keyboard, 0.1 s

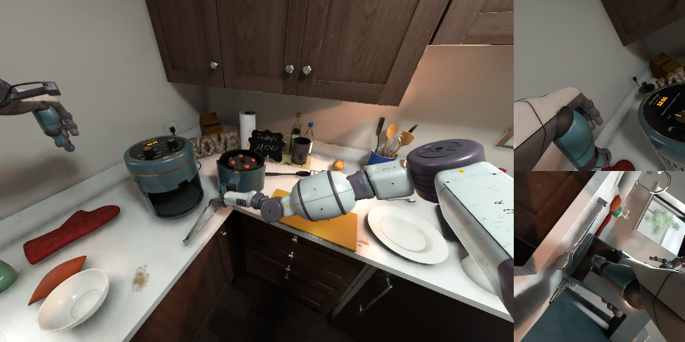R -119 494 582, -34 4 94, -94 -3 -34, 0, tips 83 120 96, 31 57 107, 9 43 100. L -549 217 460, -13 97 21, 51 25 -82, 49, tips 22 -23 153, 30 -93 154, 6 -93 154. Base. Head 0 36. Camera 1546, 0 59 81, 100 0 0

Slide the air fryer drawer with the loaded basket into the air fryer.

R> d7 r1 s14 q2 L> x1
